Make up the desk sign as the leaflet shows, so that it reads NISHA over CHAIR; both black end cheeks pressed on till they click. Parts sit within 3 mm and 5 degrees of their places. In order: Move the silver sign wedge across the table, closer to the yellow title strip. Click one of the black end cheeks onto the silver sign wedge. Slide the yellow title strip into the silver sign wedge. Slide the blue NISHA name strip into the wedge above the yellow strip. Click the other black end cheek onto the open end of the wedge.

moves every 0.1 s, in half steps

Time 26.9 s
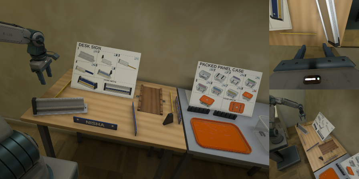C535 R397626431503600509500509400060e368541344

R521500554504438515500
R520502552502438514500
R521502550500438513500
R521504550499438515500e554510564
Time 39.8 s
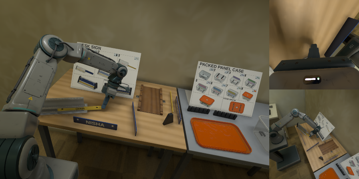C535 R471655416471587461521466408000e425566393

R418504485
R423500485500500500500
R431500487
R441500489e454486485
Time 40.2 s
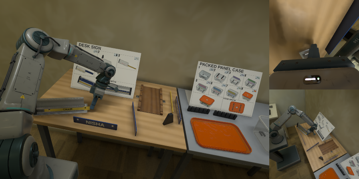C535 R457654412471587461521466408000e413561389

R454500494
R465500494
R477500498
R487500500
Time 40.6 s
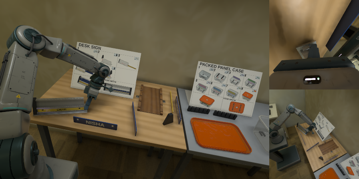C535 R450654411471587461521466408000e408559387

R495500502
hold
R496500503
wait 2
R502496505
R507490508
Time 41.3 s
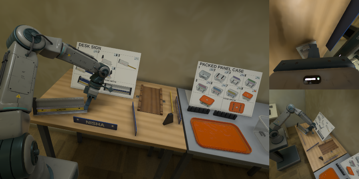C535 R451654411471587461521466408000e408559387

R517480510502504501500
R529470505504506500540
R540460486512510499540
R547450467518516500540
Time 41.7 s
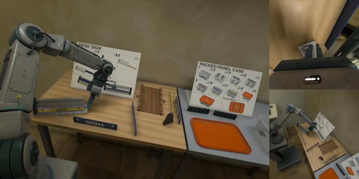C535 R456649411470589465518469407028e411555386

R551442449523522498532e518430453
R554436437525524494500e514424443
R553432435526524492500e513420431
R553430437526524492500e518422426
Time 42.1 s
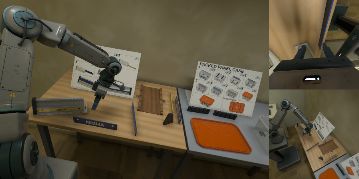C535 R466636399468594486501486401060e414539374

R551434440521522492500
R544440446517518493500
R532456460511510496500
R521470475505506498500
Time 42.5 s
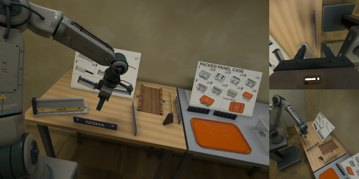C535 R475624388472596503488500401060e418527360

R512486488
hold
hold
hold
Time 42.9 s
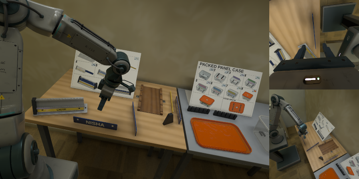C535 R476622387472596504487500401060e418526359

R493508501
R488518501500500500460
R478534500
R470548503498500499500e484516519
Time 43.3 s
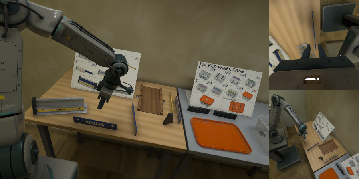C535 R474626387472596504487500401020e418527360

R459562502e479522525
R454570503498498499500
R453574502498498499500
R454574503497500501500
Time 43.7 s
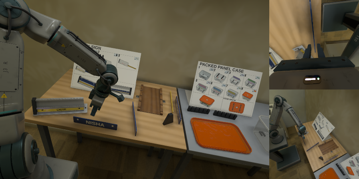C535 R465640387472596502488499401020e413531365

R458570504
R466562501498500499500e484530528
R476548500e486526524
R485536499
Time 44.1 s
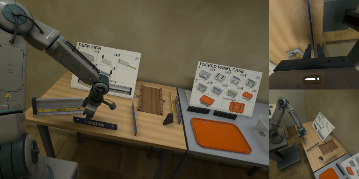C535 R458653388473596500488497401020e411537371

R493522501
R498512499
R500504500
hold
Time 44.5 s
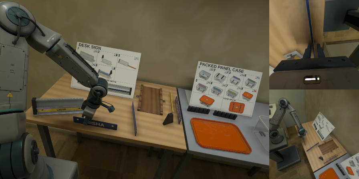C535 R457656388473596501488497401020e411539373

hold
R500500500500500500480
hold
hold
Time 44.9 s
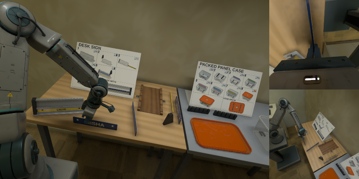C535 R457656388473596501488497401003e411539373

hold
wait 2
R500494500
R499484502
R505470509497496501500
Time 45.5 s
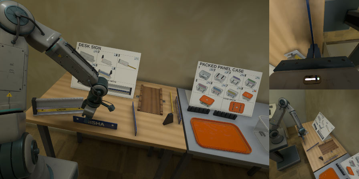C535 R457654388473596500488497401003e411538372

R512462517493492501500
R523462531487486500500
R531468542480480499500
R539474552478476500500e509546546
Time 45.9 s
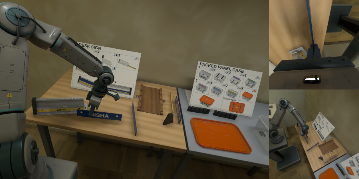C535 R462646395473595487499486401003e411539373

R540478559476474500500e514556553
R535484566476474500500e517560552
R529488569477476498500
R518496573482480496500
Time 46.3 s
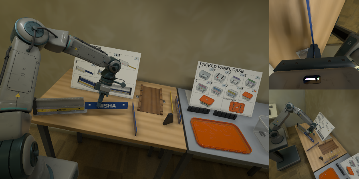C535 R469643409478592467516470406003e414551384

R510500571488486497500
R502504556494492499500
R499504535
R498504517
